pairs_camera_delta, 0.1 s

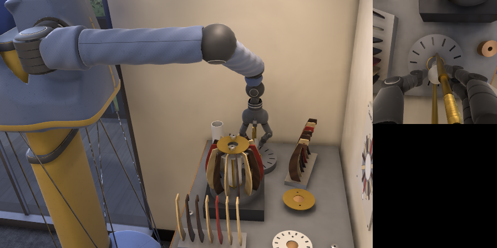R 307 81 1700, 10 86 51, -97 -3 24, 28, tips 0 -25 175, 15 26 177, -15 25 177. Base. Camera 1071, -10 -86 -51

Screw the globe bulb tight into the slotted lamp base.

position x=+0 y=+0 z=-1 rotation rx=+1.9 ry=+17.8 rz=+10.0 grip=-15 thumb thumb_x=+0 thumb_y=+10 thumb_z=-3 index index_x=+0 index_y=-9 index_z=-2 middle middle_x=+0 middle_y=-9 middle_z=-2 | base forward=+0 left=+0 turn_left=+0.0
